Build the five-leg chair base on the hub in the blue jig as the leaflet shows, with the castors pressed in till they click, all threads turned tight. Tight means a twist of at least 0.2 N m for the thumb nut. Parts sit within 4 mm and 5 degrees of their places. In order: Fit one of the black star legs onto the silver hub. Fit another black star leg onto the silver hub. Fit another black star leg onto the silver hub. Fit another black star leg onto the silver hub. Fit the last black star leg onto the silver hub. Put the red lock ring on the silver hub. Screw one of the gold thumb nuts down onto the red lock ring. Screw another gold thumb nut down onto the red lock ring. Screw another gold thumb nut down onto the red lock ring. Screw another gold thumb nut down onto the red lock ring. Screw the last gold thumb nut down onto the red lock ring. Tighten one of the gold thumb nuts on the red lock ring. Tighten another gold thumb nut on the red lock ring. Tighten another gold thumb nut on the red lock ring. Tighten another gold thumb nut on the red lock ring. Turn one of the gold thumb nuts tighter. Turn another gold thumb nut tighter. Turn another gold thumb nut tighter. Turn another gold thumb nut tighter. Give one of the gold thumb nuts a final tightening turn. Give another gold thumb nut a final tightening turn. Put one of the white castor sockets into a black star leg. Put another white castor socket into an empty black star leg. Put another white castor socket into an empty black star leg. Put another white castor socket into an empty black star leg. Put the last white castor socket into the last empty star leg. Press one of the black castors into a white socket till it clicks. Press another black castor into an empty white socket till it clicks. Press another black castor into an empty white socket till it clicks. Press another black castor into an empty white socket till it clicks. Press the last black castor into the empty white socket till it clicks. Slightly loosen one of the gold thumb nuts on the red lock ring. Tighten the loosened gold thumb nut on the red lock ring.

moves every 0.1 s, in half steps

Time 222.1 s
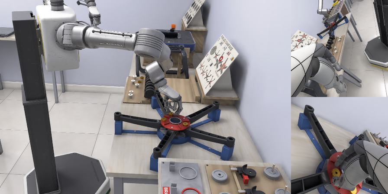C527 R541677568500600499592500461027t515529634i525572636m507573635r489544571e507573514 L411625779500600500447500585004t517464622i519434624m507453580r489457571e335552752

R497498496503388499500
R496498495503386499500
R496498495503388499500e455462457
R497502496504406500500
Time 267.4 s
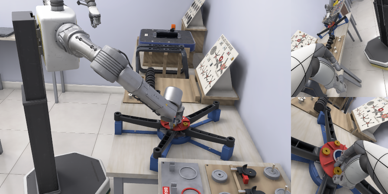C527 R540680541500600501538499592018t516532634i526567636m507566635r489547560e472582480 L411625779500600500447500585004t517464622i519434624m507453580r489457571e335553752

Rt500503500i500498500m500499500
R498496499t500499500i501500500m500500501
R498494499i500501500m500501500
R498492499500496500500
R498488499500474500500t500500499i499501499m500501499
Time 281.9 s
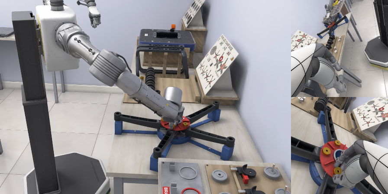C527 R540680541499600500538500592016t516533634i527566635m507566635r489547560e471585479 L411625779500600500447500585004t517464622i519434624m507453580r489457571e335552752

Rt501516496
Rt500512496i498494498m500496498
R498498499t500504499i499498500m500498500
Rt500499500i500501500m499500500
R498496499m500501500
R498492499500496500500t500499500
R498488499500472500500i500501500m501501500
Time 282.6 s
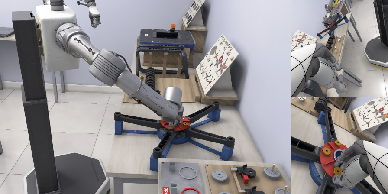C527 R540680541500600500538500593020t515532635i527568636m507568636r489547560e471585479 L411625779500600500447500585004t517464622i519434624m507453580r489457571e335552752

R498484499500446500500t500497500i500503500m500503500
R500490500500420500500t499496499i500505499m500504499r500499503
R501496498500400500500t500497499i499504499r500499506
R501500498499392502500t500499500i499502500m500502500r500499506
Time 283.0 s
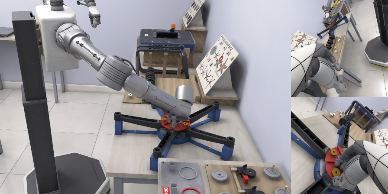C527 R540678541501600500493500600026t515529634i527571635m507571635r489546562e478593484 L411625779500600500447500585004t517464622i519434624m507453580r489457571e335552752

R500500500499390502500t500501500r500499506
R499498502497390501500r500498505e576528569
R499496502497390501500r500498504
R499496502496388503500
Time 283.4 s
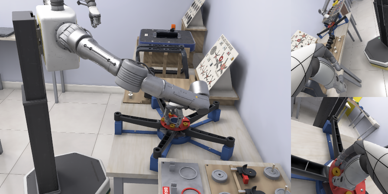C527 R540678541501600502416500555027t515529634i526572635m507573635r489544570e492599497 L411625779500600500447500585004t517464622i519434624m507453580r489457571e335552752

R499498502496388503500
R499498502496390500500
R497498501496390500500
R497496501497390501500
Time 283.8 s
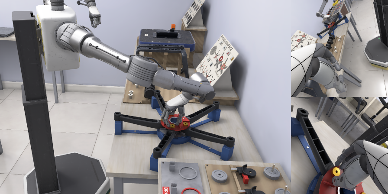C527 R540678541500600501403500476027t515529634i526572635m507573635r489543571e501597507 L411625779500600500447500585004t517464622i519434624m507453580r489457571e335552752

R498496499497390501500
R498498499498388499500
R498498499498390499500
R498498499498390499500
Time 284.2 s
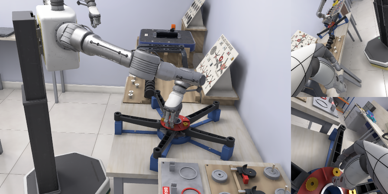C527 R540678541500600500452500413027t515529634i526572635m507573635r489543571e502591507 L411625779500600500447500585004t517464622i519434624m507453580r489457571e335552752

R497500501498392499500
R496502500498408499500
R496506498500430500500e487474482
R498510499500460500500
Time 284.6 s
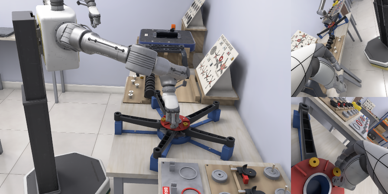C527 R540679541500600500517500401027t515529634i526572635m507573635r489543571e499585503 L411625779500600500447500585004t517464622i519434624m507453580r489457571e335552752

R498512499
R498508499
hold
hold
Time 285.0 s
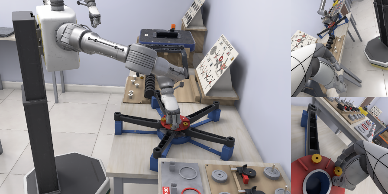C527 R540680541500600500523500403027t515529634i526572635m507573635r489543571e499585503 L411625779500600500447500585004t517464622i519434624m507453580r489457571e335553752

R498500499500502500500t500501500i500499500m500498500
R498500499500504500500t501504500i500495500m500495500
R498500499500506500500m500495500
R499500497500510500500t501504500i500495500m500494500
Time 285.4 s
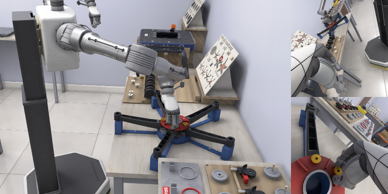C527 R540680541500600500520500402021t515532634i526569636m507569636r489543571e499585503 L411625779500600500447500585004t517464622i519434624m507453580r489457571e335553752

R498500499500514500500t501504500i499500500m500500499
R498500499500518500500t500502500i499498500m500498499
R498502499500534500500t500507498i499496499m500496498r500500499
R499502497500552500500t501511496i499492497m499492497r500500497
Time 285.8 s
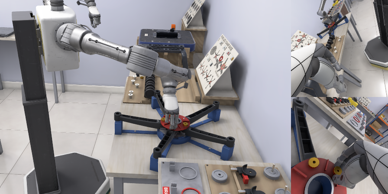C527 R540680541500600500499500400019t516533634i525569636m507568635r489543570e500587505 L411625779500600500447500585004t517464622i519434624m507453580r489457571e335553752

R501502498500580500500t501514495i499492497m499492497
R501500498500604500500t501514496r500500497
R501500498500614500500t501513496i499492498m500494498r500500497
R501500498500618500500t501513497r500500497
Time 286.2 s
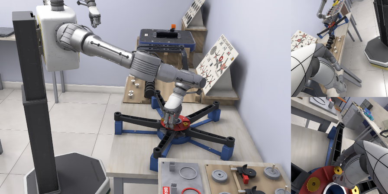C527 R540680541500600500439500421017t516534634i526568635m506567635r489543567e503594509 L411625779500600500447500585004t517464622i519434624m507453580r489457571e335553752

R499500497500618500500t500513497r500500497
R499500497500616500500t500513497r500501497
R498502495501618498500t500513496r500501497
R498502495501618498500t500513496
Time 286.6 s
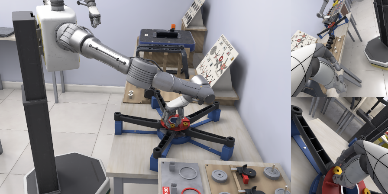C527 R540680541500600499400500506017t516534634i526568635m507567635r489544563e500600506 L411625779500600500447500585004t517464622i519434624m507453580r489457571e335553752

R497502496503618499500t500513496r500501498
R497502496503618499500t500513496
R497502496503618499500t500514496r500501499
R496502495503618499500t500514496i499493498r499502499e430474432
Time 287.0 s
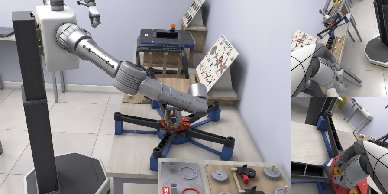C527 R540680541500600499440500580017t516533634i526567635m507566635r489545561e489601494 L411625779500600500447500585004t517464622i519434624m507453580r489457571e335553752

R495502497503616499500t500514496
R495502497503612499500t500514496
R496502498501588498500t500514496m500496499
R496502498501560498500t500515495i499494498
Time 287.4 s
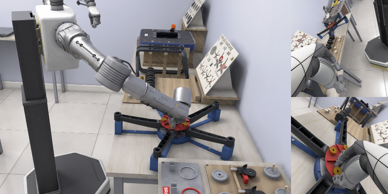C527 R540680541500600500508500600017t516533634i526567635m507566635r488547560e476592482 L411625779500600500447500584004t517464622i519434624m507453580r489457571e335552752

R496502498501532498500t500515495
Rt500515495
Rt500515496
Rt500515496
Rt500511497i499495499m499496499
R496500500t500504499i500498500m500499500
